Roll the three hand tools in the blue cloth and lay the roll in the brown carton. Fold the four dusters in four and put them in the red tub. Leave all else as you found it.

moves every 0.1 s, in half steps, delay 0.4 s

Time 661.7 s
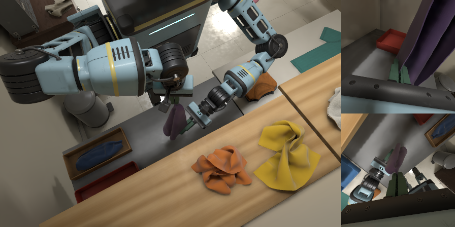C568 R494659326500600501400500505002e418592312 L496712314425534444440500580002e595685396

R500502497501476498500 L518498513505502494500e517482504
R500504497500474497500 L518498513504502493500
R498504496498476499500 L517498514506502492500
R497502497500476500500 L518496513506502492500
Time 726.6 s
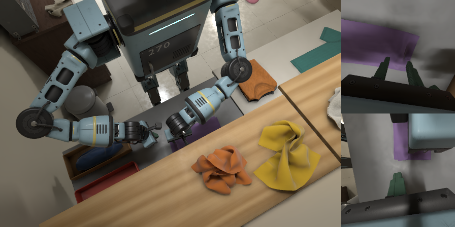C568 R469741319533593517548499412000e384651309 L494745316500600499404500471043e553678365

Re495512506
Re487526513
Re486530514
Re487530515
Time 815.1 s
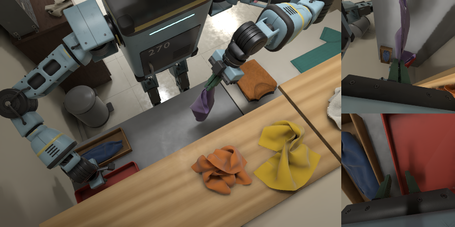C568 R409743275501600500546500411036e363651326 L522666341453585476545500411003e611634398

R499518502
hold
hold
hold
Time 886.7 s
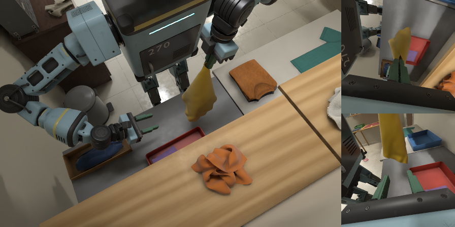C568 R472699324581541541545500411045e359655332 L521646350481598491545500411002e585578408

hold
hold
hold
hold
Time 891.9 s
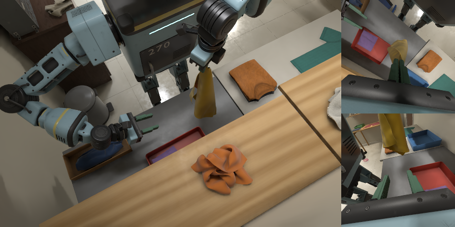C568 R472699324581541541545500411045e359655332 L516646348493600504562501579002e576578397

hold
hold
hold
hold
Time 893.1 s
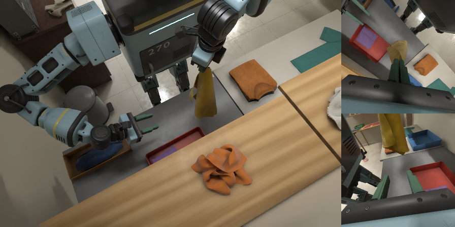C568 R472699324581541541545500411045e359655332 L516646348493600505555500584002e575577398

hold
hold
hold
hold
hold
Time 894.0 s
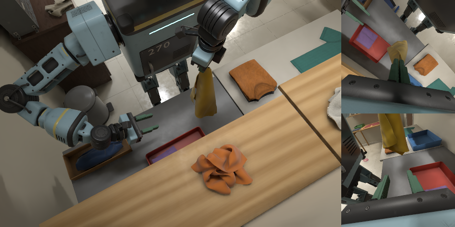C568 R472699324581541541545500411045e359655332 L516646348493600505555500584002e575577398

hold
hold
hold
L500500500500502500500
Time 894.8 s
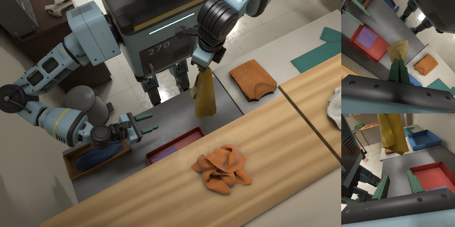C568 R472699324581541541545500411045e359655332 L516646348493600505555500584002e575577398

L501500498502526501500
L500500497503526503500
L501500496503526503500
L503500497503526503500
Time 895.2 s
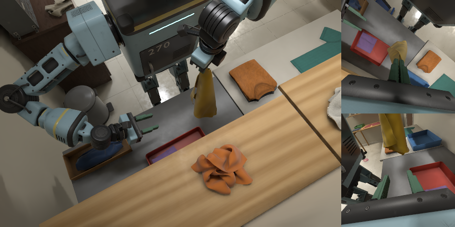C568 R472699324581541541545500411045e359655332 L517646347492599508567500574002e576579396

L501500498504526501500
L500500497502526501500
L501500496502526501500
L503500497503526503500
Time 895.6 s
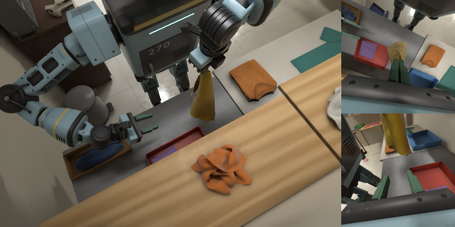C568 R472699324581541541545500411045e359655332 L517646347493599511580499559002e578583393

L503500497503526503500
L503500497502526501500
L501500496503526500500
L501500496503526500500
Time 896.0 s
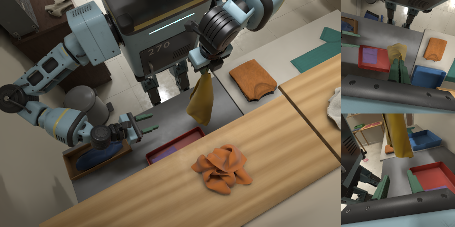C568 R472699324581541541545500411045e359655332 L517646346494599514591499542002e578585390

L501500496503524500500
L503500497504526501500
L503500497504526501500
L503500497503526500500
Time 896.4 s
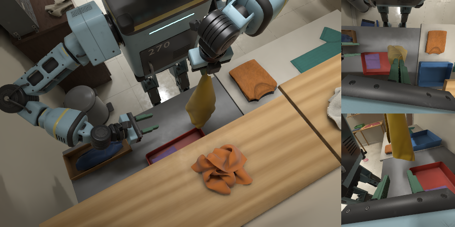C568 R472699324581541541545500411045e359655332 L518646345496598518597500523002e578588387

L503500497504526498500
L501502496504526498500e489502491
L501500496503526500500
L501498496503526500500
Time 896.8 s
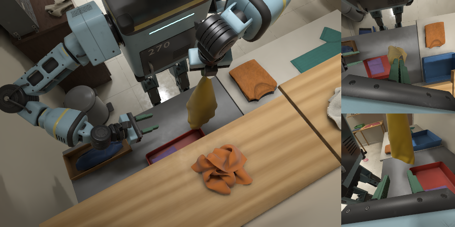C568 R472699324581541541545500411045e359655332 L518646344500598521600500504002e577591384

L504500495503526500500
L502500494503526500500
L502500494503526500500
L501502496503524500500
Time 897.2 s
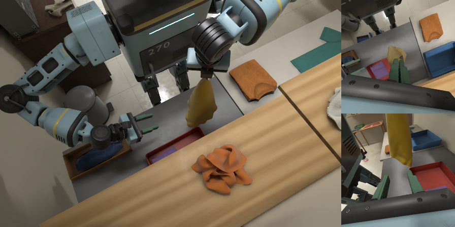C568 R472699324581541541545500411045e359655332 L518646344505597523599499484002e575592381

L501500498503514500500
hold
L500500500
hold
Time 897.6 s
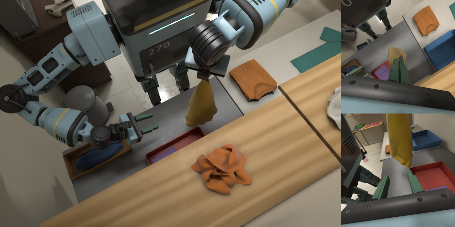C568 R472699324581541541545500411045e359655332 L519646342509597523593500464002e574593379

hold
hold
hold
hold
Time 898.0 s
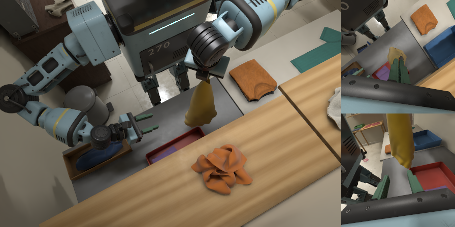C568 R472699324581541541545500411045e359655332 L519646342510597524592500461002e573594378

hold
hold
hold
hold
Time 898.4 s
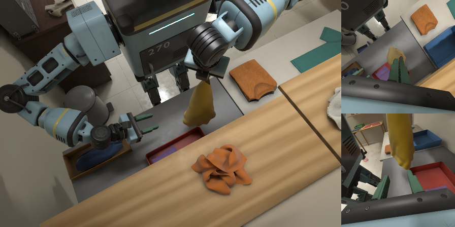C568 R472699324581541541545500411045e359655332 L519646342510597524592500461002e573594378

hold
hold
hold
hold
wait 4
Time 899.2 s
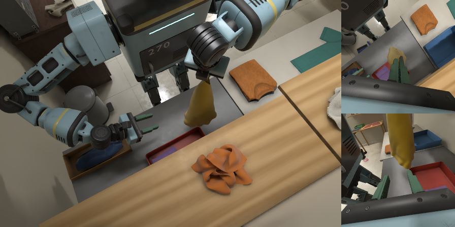C568 R472699324581541541545500411045e359655332 L519646342510597524592500461002e573594378

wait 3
R497500497 L500500497497510495500
R495500496 L500498494495520488500
R493500496 L497498495493522486500
R493500496 L495498493493522486500
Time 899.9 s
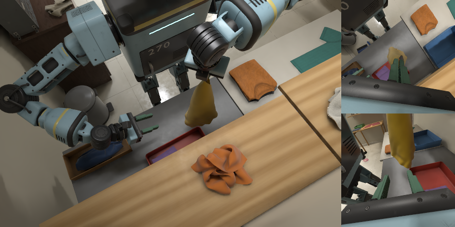C568 R472699324581541541545500411045e359655332 L519646342510597524592500461002e573594378

R495500496 L498500493493522486500
R495500496 L498500493493522486500e474476507
R495500496 L500498494493522486500e468466513
R494500495 L498496493493522486500
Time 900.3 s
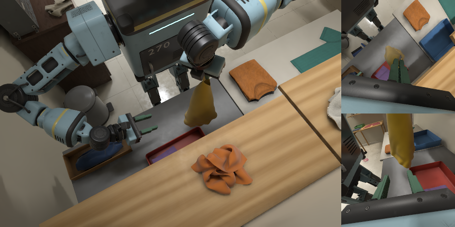C568 R471699323581541541545500411045e359654332 L519646341521596518586491449002e570593377

R494500498 L498498493493522486500
R495502496 L498500493493522486500
R495500496 L498498493493522486500
R495500496 L498498493493522486500
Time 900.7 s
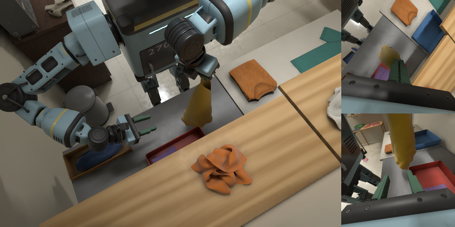C568 R470699322581541541545500411045e359653332 L518646340532594510576481438002e564588378

R495500496 L498498493493522486500
R495500496 L498496493493522486500
R495500496 L500496494493520486500e481486507
R495500496 L500496494493520486500
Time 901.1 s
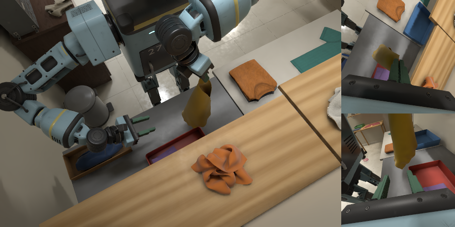C568 R469699322581541541545500411045e358653333 L518645338542591499562470427002e560586379

R494500498 L500498494493522486500
R495498496 L498496493493522486500
R495500496 L498498493493522486500
R495500496 L501496493493522486500
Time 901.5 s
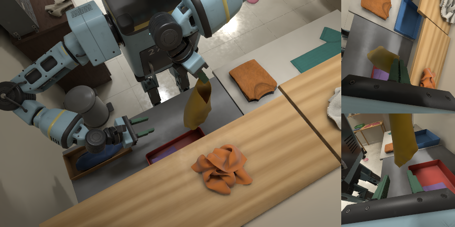C568 R468699321581541541545500411045e358652333 L518645337551584485544459420002e557584380

R497500497 L500496494493522486500
R497500497 L500496494495522488500
R495500496 L500496494491522492500
R495500496 L500498494487522497500
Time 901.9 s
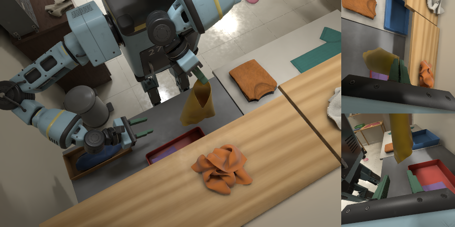C568 R466699320581541541545500411045e358651333 L517644335556578472525451416002e555582381

R497500497 L498498493487522500500
R497500497 L498498493487522503500e529504506
R495500496 L498498493486522501500
L498498493486522501500
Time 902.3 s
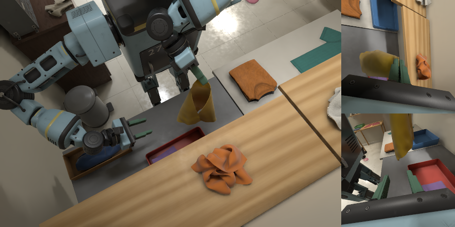C568 R465699319581541541545500411045e357651333 L517643334556571457507445417002e555580382

R497500497 L496496492486524501500
R495500496 L495496493486524501500
R495500496 L497498495486522501500
R497500497 L498498493487522503500
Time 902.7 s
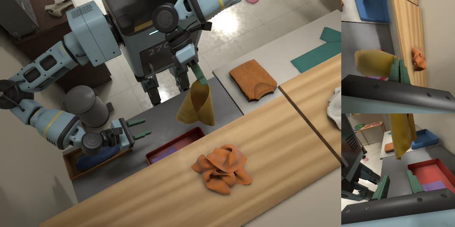C568 R465699319581541541545500411045e357650333 L517643333548567443495438422002e560580384

R497500497 L498496493487522503500
R497500497 L498496493486522501500
R497500497 L495496493486524501500
R495500496 L495496493486524501500
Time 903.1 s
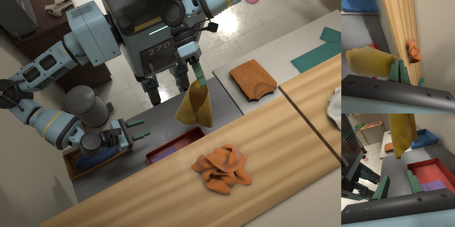C568 R464699318581541541545500411045e357650333 L516642331535559427481428433002e566581387

L498496493486522501500
R497500497 L497496495486522501500
R497500497 L497496495486522501500
R495500496 L497496495486522501500
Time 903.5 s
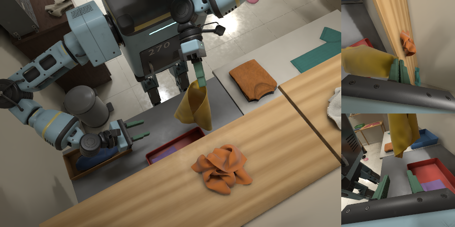C568 R463699317581541541545500411045e357650334 L515641329520551417471422445002e573583389

L497496495486524501500
R498500496 L497496495486522501500
L498498499492514501500
hold
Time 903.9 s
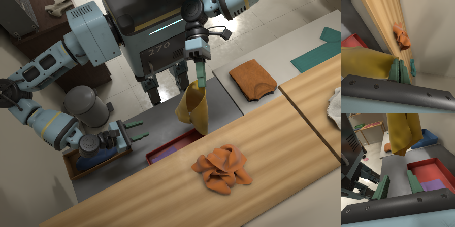C568 R462699317581541541545500411045e357649334 L515640328507543410465417457002e580586391

L498500499500500500500
R499500502 L498500499
hold
hold
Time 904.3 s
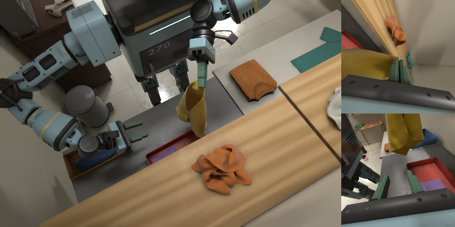C568 R462699316581541541545500411045e357649334 L514640327493535407460413470002e588591393

hold
hold
hold
hold
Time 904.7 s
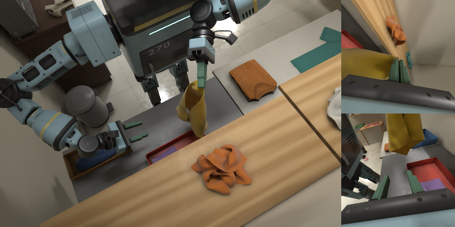C568 R462698316581541541545500411045e357649334 L514640327494535407460413470002e588591393

hold
hold
hold
hold
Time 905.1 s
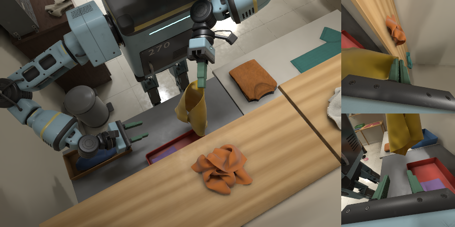C568 R462699316581541541545500411045e357649334 L514640327494535407460413470002e588591393

hold
hold
hold
hold
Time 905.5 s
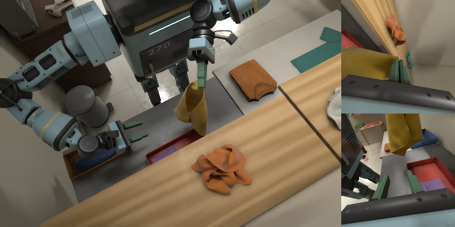C568 R462699316581541541545500411045e357649334 L514640327494535407460413470002e588591393

hold
hold
hold
hold
hold
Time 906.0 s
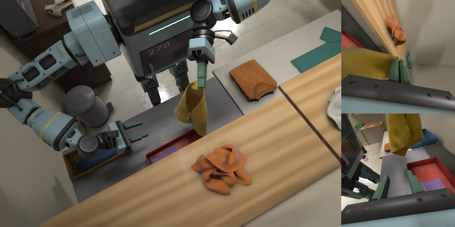C568 R462699316581541541545500411045e357649334 L514640327494535407460413470002e588591393

hold
hold
hold
hold
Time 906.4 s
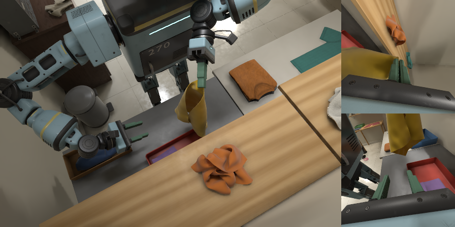C568 R462699316581541541545500411045e357649334 L514640327494535407460413470002e588591393

hold
hold
hold
hold
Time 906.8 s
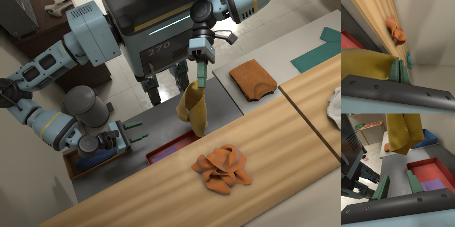C568 R462699316581541541545500411045e357649334 L514640327494535407460413470002e588591393

L500500497499510502500
L500500494499522504500e540522521
L501502496499526504500
L501500498499526504500
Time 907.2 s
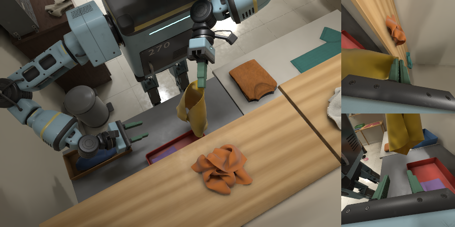C568 R462699316581541541545500411045e357649334 L514640327494535407460413470002e588591393

L498500499498526506500
L497500497498526506500
L497500500497524503500
L497500503497524503500
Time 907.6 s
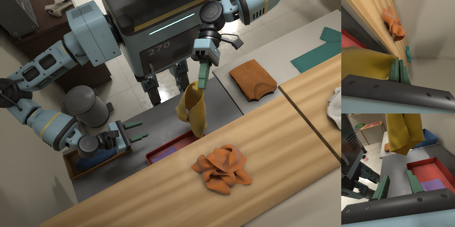C568 R462698316581541541545500411045e357649334 L514640326479534408458412477002e594595397

L497502503499526504500
L497500503499526504500e529538522
L496500505499524504500e528544516
L495500506500524506500
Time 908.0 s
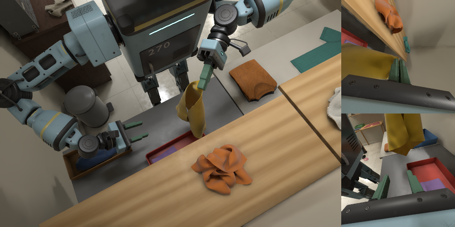C568 R462699316581541541545500411045e357649334 L513640326461532414457411487002e603602402

L494500508500526506500e516522516
L493500512500526503500e511514515
L494500513500526503500e503494515
L493498515499526504500
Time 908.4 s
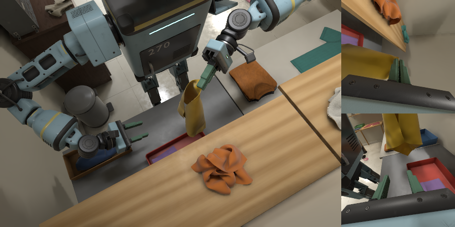C568 R462699316581541541545500411045e357649334 L513640327444530423458409495002e609610407

L493500515499524504500
L491502516502524504500
L490500518502526504500
L490498518500524503500
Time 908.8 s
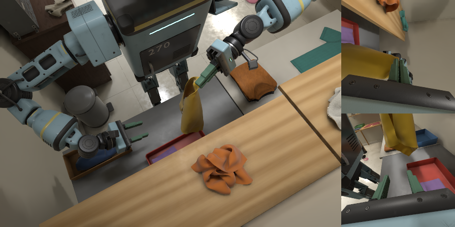C568 R462698316581541541545500411045e357649334 L511640329431529434460408502002e611612410

L495500512500514500500
hold
hold
hold
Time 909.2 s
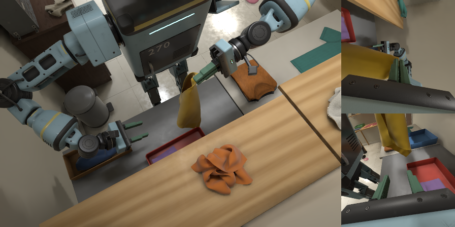C568 R462699316581541541545500411045e357649334 L510640333419526448465407509002e609605412

hold
hold
hold
hold
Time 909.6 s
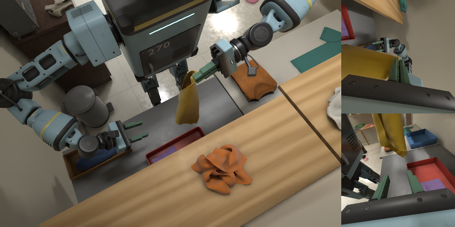C568 R462699316581541541545500411045e357649334 L509640334416526453465407511002e607602412

hold
hold
hold
hold
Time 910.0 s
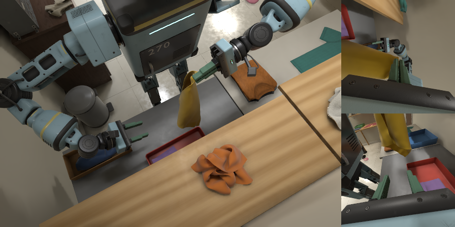C568 R462699316581541541545500411045e357649334 L509640334416526453465407511002e607602412

hold
hold
hold
hold
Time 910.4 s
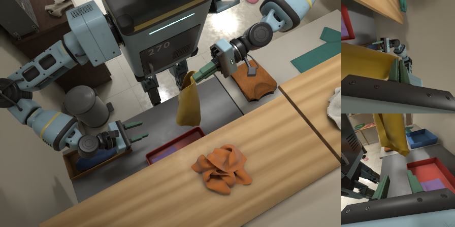C568 R462699316581541541545500411045e357649334 L509640334416526453465407511002e607602412

hold
hold
hold
hold
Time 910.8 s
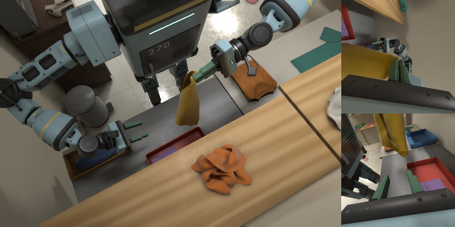C568 R462699316581541541545500411045e357649334 L509640334416526453465407511002e607602412

hold
hold
hold
hold
